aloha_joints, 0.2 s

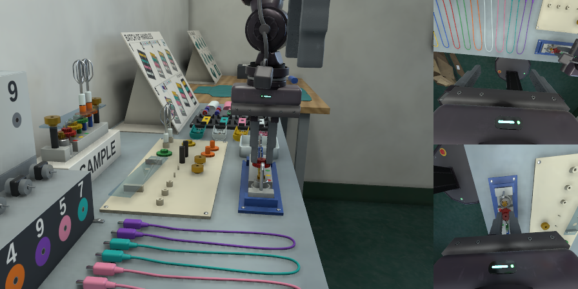R joints 89 31 -114 110 -67 -10 78, 389 -104 874, 0 0 -100, 100 -1 0, 14. L joints 154 18 -147 132 -33 29 -172, 366 131 1063, 0 0 -100, 0 -100 0, 110. Torso joints 785. Base. Camera 416 529 1082, 8 -95 -29, -100 -9 2
[2.681, 0.319, -2.559, 2.300, -0.583, 0.510, -3.011, 1.00, 1.546, 0.537, -1.989, 1.914, -1.168, -0.167, 1.358, 0.13, 0.785, 0.000, 0.000, 0.000]

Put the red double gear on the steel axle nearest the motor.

[2.680, 0.319, -2.559, 2.300, -0.583, 0.510, -3.011, 1.00, 1.519, 0.528, -2.001, 1.889, -1.145, -0.186, 1.340, 0.10, 0.785, 0.000, 0.000, 0.000]
